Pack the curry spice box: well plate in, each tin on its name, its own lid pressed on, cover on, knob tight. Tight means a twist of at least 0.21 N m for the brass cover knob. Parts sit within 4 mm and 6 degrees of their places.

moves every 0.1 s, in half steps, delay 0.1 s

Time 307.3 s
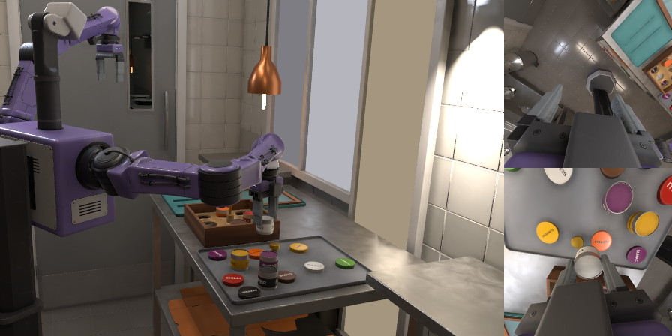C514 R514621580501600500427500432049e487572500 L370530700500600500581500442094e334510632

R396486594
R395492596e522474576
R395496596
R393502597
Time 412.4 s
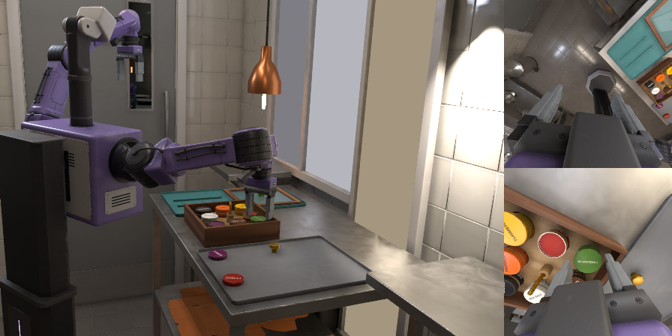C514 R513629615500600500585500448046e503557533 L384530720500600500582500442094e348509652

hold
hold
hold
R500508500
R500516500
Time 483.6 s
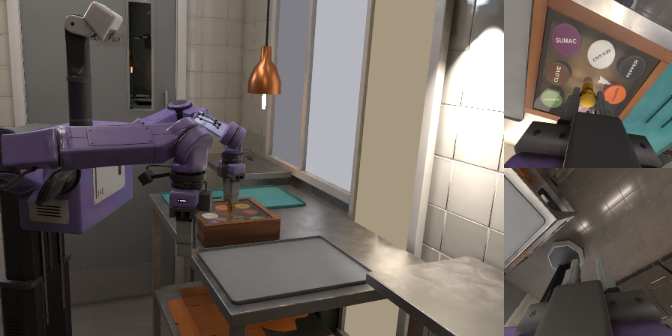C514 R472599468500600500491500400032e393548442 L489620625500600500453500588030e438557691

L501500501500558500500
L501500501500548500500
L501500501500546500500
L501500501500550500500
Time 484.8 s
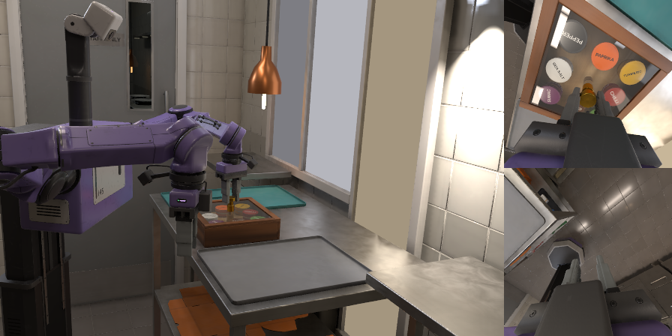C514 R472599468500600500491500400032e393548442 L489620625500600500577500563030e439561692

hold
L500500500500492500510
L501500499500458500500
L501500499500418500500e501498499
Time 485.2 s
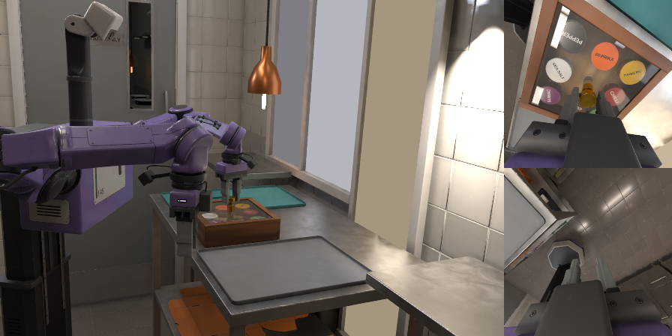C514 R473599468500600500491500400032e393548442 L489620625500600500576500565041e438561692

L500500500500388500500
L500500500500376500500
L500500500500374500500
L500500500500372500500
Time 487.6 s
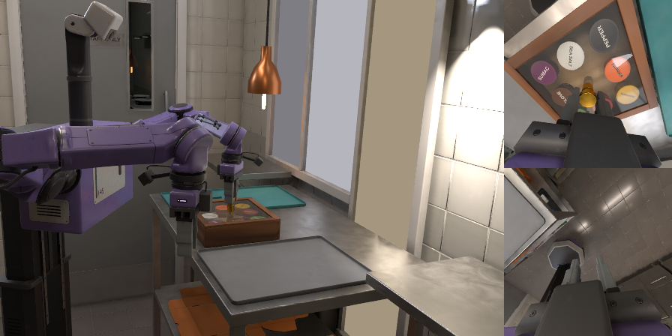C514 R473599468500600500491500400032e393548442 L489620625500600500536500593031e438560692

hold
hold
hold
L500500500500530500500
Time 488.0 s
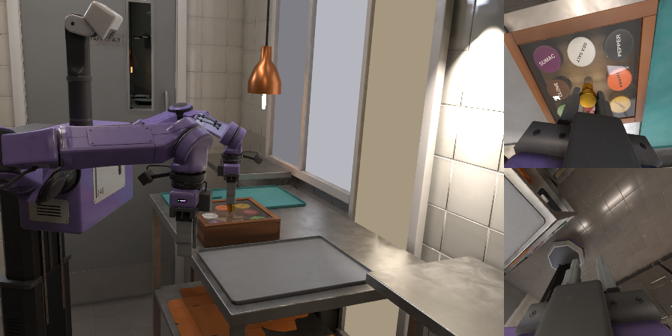C514 R472599468500600500491500400032e393548442 L489620625500600500498500600030e438559691

L500500500500558500500
L500500500500556500500
hold
L500500500500512500500
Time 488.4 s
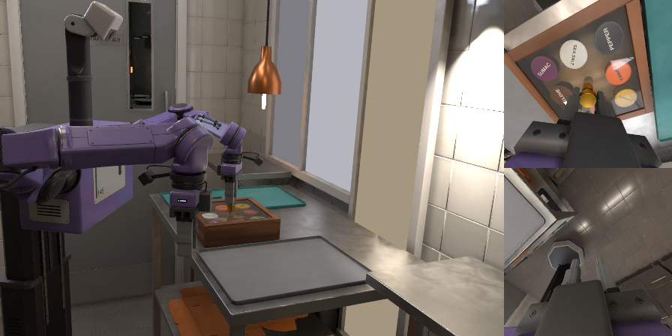C514 R472599468500600500491500400032e393548442 L489620625500600500523500597030e438560692

hold
hold
L500500500500502500530
hold
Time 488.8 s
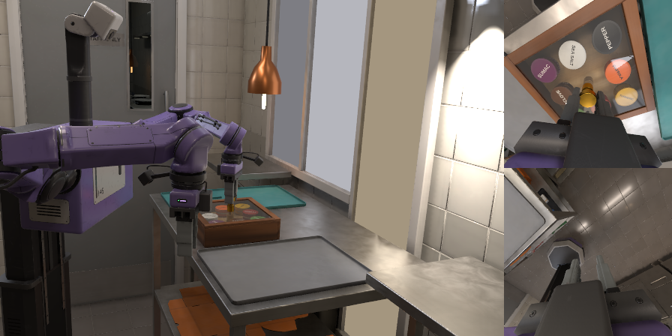C514 R472599468500600500491500400032e393548442 L489620625500600500525500597032e439560692

hold
L500500500500502500500
L500496500
L500482500
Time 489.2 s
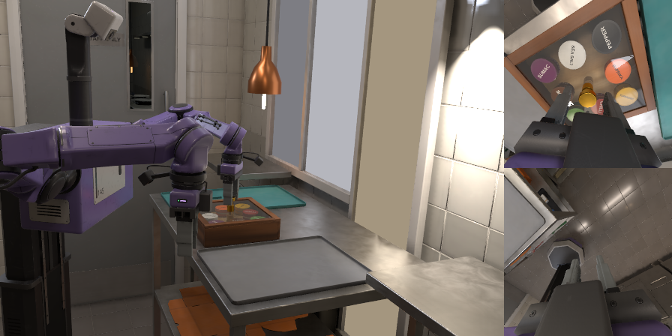C514 R473599468500600500491500400032e393548442 L489621625500600500526500597060e439560692

L500460503
L499430508500492500500
L499408520500482500500
L497406551500470500500
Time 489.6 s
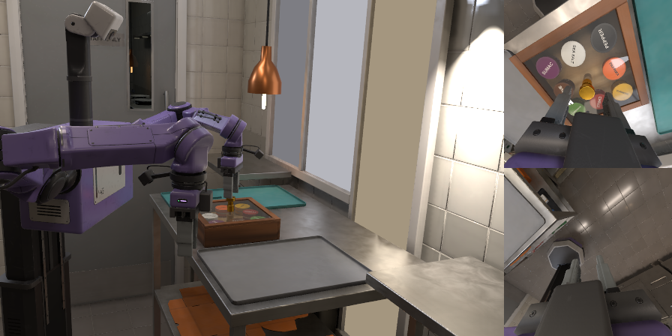C514 R473599468500600500491500400032e393548442 L489613625500600500524500597060e438558692

L496420586500462500500
L496442616500458500500
L495458630500456500500
L494468626501458501500
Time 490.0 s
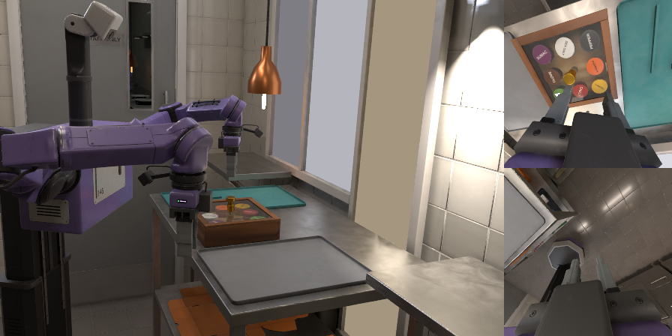C514 R472599468500600500491500400032e393548442 L488599640501600499502501600060e430559696

L494474614501460501500
L496480589501468501500
L498486564501478501500
L498494537501488501500
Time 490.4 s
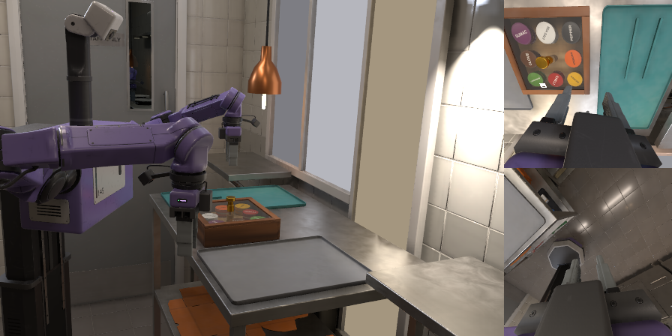C514 R472599468500600500491500400032e393548442 L487595658501600499480501598060e421569701

L499498517
hold
hold
hold
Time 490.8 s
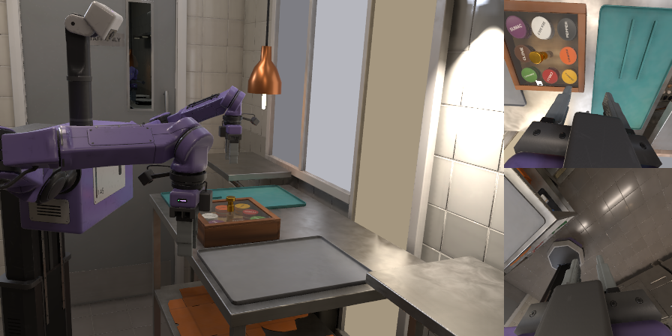C514 R473599468500600500491500400032e393548442 L487594662500600499476501597060e420570701

L500500500
hold
hold
hold
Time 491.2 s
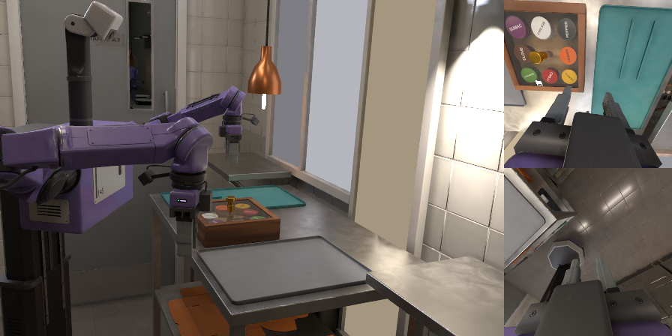C514 R472599468500600500491500400032e393548442 L487594662500600500476500597060e420570701

hold
hold
hold
hold
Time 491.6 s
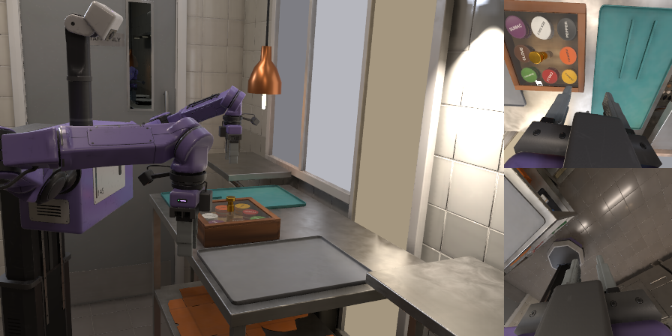C514 R472599468500600500491500400032e393548442 L487594662500600500476500597060e420570701

done
